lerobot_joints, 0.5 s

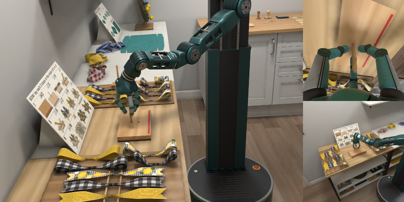R joints 55 57 47 -29 -79 -131, 391 -523 944, 1 3 -100, 26 96 3, 28, tips 0 -22 152, 19 11 152, -19 11 152. Torso joints 669. Base. Camera 1773 -385 1633, -91 -3 -42, 0 100 -7
{"j1.pos": 54.6, "j2.pos": 56.9, "j3.pos": 47.5, "j4.pos": -29.1, "j5.pos": -79.4, "j6.pos": -130.6, "grip.pos": 19, "thumb_x.pos": 0.0, "thumb_y.pos": -22.5, "thumb_z.pos": 151.8, "index_x.pos": 19.2, "index_y.pos": 11.1, "index_z.pos": 152.2, "middle_x.pos": -19.3, "middle_y.pos": 11.2, "middle_z.pos": 152.2, "t1.pos": 668.8, "forward.pos": 0.0, "left.pos": 0.0, "turn_left.pos": 0.0}

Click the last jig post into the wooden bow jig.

{"j1.pos": 58.4, "j2.pos": 60.9, "j3.pos": 53.7, "j4.pos": -27.4, "j5.pos": -87.8, "j6.pos": -137.3, "grip.pos": 19, "thumb_x.pos": 0.0, "thumb_y.pos": -22.6, "thumb_z.pos": 151.8, "index_x.pos": 19.5, "index_y.pos": 11.6, "index_z.pos": 152.3, "middle_x.pos": -18.9, "middle_y.pos": 10.7, "middle_z.pos": 152.2, "t1.pos": 668.7, "forward.pos": 0.0, "left.pos": 0.0, "turn_left.pos": 0.0}
